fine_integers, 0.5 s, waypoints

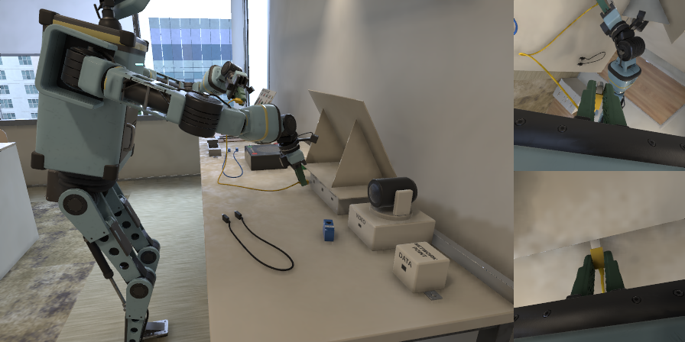R 650 -222 41, 36 0 -93, -3 -100 -1, 15. L 485 36 292, 8 -86 -50, 35 -45 82, 12. Base. Camera 304 -1206 417, 18 93 -31, 98 -19 -1
64978,-22223,4086,-30881,409,-5737,1493,48527,3634,29220,20570,4186,-1335,1190,0,0,0

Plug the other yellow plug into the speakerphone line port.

66194,-22254,4086,-30886,408,-5744,0,48627,3549,29187,20567,4186,-1337,0,-17,41,9
